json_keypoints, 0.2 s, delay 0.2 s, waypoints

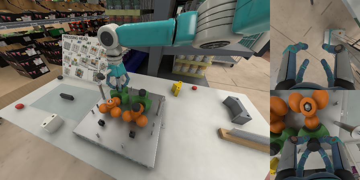R 495 -108 940, 0 0 -100, 99 -13 0, 35, tips 0 -28 123, 22 0 121, 0 20 120, -25 0 122. L 272 421 1014, 1 0 -100, 67 -74 1, 54, tips 0 34 123, 33 0 123, 0 -34 123, -33 0 123. Base. Head -25 42. Camera 152 -35 1222, 67 -31 -67, -42 -91 0
{"right": {"points": [495.9, -108.0, 1060.0, 468.2, -104.3, 940.2, 522.4, -111.5, 939.9], "thumb": [0.0, -27.6, 122.8], "index": [21.7, 0.0, 121.0], "middle": [0.0, 20.4, 120.3], "ring": [-25.2, 0.0, 121.7]}, "left": {"points": [270.5, 421.2, 1133.9, 296.7, 393.5, 1014.3, 246.9, 448.2, 1013.6], "thumb": [0.0, 33.8, 122.9], "index": [33.3, 0.0, 123.0], "middle": [0.0, -33.6, 123.1], "ring": [-33.2, 0.0, 123.0]}, "base": [0.0, 0.0, 0.000], "head": [-0.436, 0.731]}

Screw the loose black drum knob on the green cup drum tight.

{"right": {"points": [495.1, -107.7, 1091.8, 466.2, -103.7, 972.0, 522.2, -111.0, 971.6], "thumb": [0.0, -29.4, 122.8], "index": [23.7, 0.0, 121.0], "middle": [0.0, 20.6, 119.1], "ring": [-23.3, 0.0, 121.2]}, "left": {"points": [270.9, 421.7, 1134.6, 296.3, 393.9, 1014.9, 247.7, 448.6, 1014.3], "thumb": [0.0, 33.1, 123.0], "middle": [0.0, -33.1, 123.2], "ring": [-33.1, 0.0, 123.2]}, "head": [-0.434, 0.732]}
